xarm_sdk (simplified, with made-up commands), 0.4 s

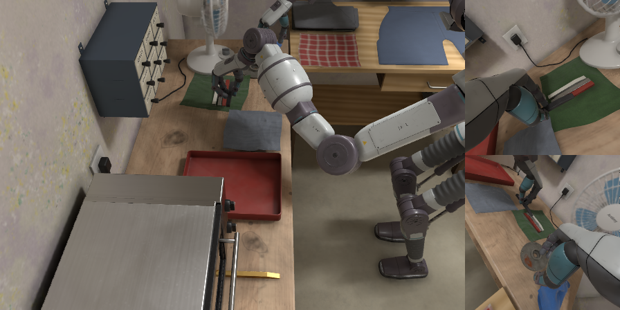R 662 -380 934, 0 -1 -100, 89 45 -1, 47, tips 21 24 153, 30 92 155, 6 92 155. L 818 -103 901, -1 1 -100, -100 4 1, 8, tips 22 -41 154, 30 -69 155, 6 -70 155. Base. Camera 677 1075 1855, 8 -67 -74, -100 -7 -4
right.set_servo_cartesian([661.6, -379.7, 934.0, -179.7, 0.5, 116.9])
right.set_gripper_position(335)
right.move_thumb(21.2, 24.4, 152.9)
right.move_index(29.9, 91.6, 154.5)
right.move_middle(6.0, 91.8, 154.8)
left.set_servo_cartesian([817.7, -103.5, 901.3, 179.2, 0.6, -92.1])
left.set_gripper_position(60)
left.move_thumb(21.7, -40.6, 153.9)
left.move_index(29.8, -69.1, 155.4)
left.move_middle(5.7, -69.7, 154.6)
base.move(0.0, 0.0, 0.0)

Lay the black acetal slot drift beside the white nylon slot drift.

right.set_servo_cartesian([661.5, -379.7, 933.7, -179.7, 0.4, 116.9])
right.set_gripper_position(334)
right.move_thumb(21.3, 24.2, 153.0)
right.move_index(29.9, 91.7, 154.5)
right.move_middle(6.0, 91.9, 154.7)
left.set_servo_cartesian([855.9, -171.7, 887.6, 179.5, 0.2, -92.3])
left.set_gripper_position(0)
left.move_thumb(24.3, -61.3, 147.7)
left.move_index(28.8, -55.1, 149.4)
left.move_middle(5.8, -63.7, 152.6)
base.move(0.1, 0.0, 0.0)
